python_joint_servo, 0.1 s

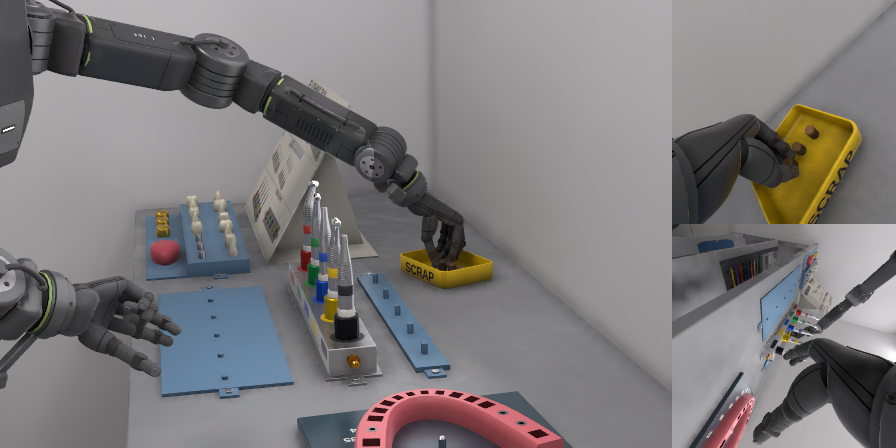R joints 35 88 -74 125 17 9 -28, 423 -241 118, 85 15 -50, -18 98 0, 81, tips 12 -10 103, 20 89 104, 5 90 105, -8 34 55, -18 32 50. L joints 73 46 -106 49 72 -29 43, 648 452 18, 0 0 -100, -94 -35 0, 7, tips 13 -27 105, 18 -47 107, 3 -48 106, -11 -41 102, -23 -42 92. Torso joints 810. Base. Camera 807 -1239 514, -19 95 -25, 98 19 -3
right.servo_j([0.607, 1.528, -1.293, 2.180, 0.299, 0.154, -0.483])
right.gripper.move(0.081)
right.move_thumb(0.012, -0.010, 0.103)
right.move_index(0.020, 0.089, 0.104)
right.move_middle(0.005, 0.090, 0.105)
right.move_ring(-0.008, 0.034, 0.055)
right.move_little(-0.018, 0.032, 0.050)
left.servo_j([1.280, 0.805, -1.848, 0.858, 1.264, -0.510, 0.747])
left.gripper.move(0.007)
left.move_thumb(0.013, -0.027, 0.105)
left.move_index(0.018, -0.047, 0.107)
left.move_middle(0.003, -0.048, 0.106)
left.move_ring(-0.011, -0.041, 0.102)
left.move_little(-0.023, -0.042, 0.092)
torso.move(0.810)
base.move(0.000, 0.000, 0.000)

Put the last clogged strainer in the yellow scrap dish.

right.servo_j([0.608, 1.527, -1.293, 2.180, 0.296, 0.153, -0.480])
right.move_index(0.020, 0.090, 0.104)
right.move_middle(0.005, 0.089, 0.105)
right.move_little(-0.018, 0.033, 0.050)
left.servo_j([1.277, 0.802, -1.848, 0.852, 1.265, -0.508, 0.747])
left.gripper.move(0.010)
left.move_thumb(0.013, -0.025, 0.105)
left.move_index(0.018, -0.049, 0.107)
left.move_middle(0.003, -0.050, 0.106)
left.move_ring(-0.011, -0.043, 0.102)
left.move_little(-0.023, -0.044, 0.092)
